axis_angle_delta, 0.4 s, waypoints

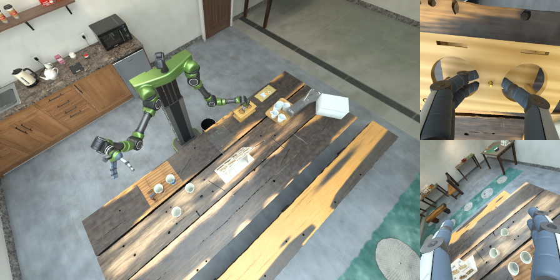R 579 -656 825, 84 -20 -51, -42 -83 -37, 126, tips 0 -75 146, 12 74 147, -12 74 147. L 368 691 98, 1 0 -100, -2 100 0, 33, tips 0 26 145, 12 -25 146, -12 -25 146. Base. Camera 1203 -378 1850, -39 24 -89, 62 78 -6

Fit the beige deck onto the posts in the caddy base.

right position: 0.0 -0.1 0.0; rotation: 0.96 -0.27 -0.09 0.1; thumb: 0.0 0.0 0.0; index: 0.0 0.0 0.0; middle: 0.0 0.0 0.0
left position: 0.0 -0.1 -0.7; rotation: 0.61 0.57 -0.55 0.7; gripper: 2.0; thumb: 0.0 -2.3 -0.8; index: 0.0 1.9 -0.5; middle: 0.0 1.9 -0.6
base: 0.0 0.0 0.0
